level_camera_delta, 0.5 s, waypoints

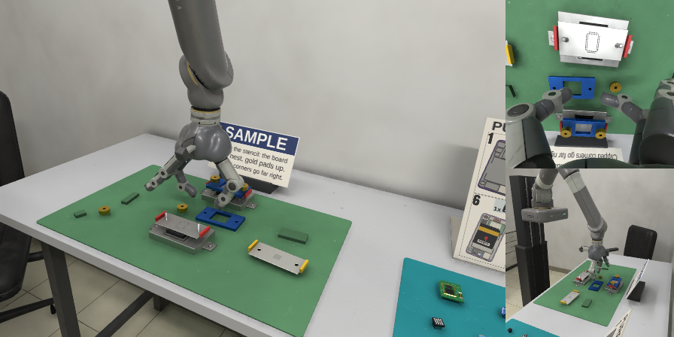R -87 378 676, -2 100 1, -92 -2 40, 47, tips 0 -42 167, 30 121 160, 0 28 160, -30 123 158. Camera 1254, 2 41 91, 100 -6 0

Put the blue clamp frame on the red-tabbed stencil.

R506517511501500500485t500507494i500503498m500493498r500500499
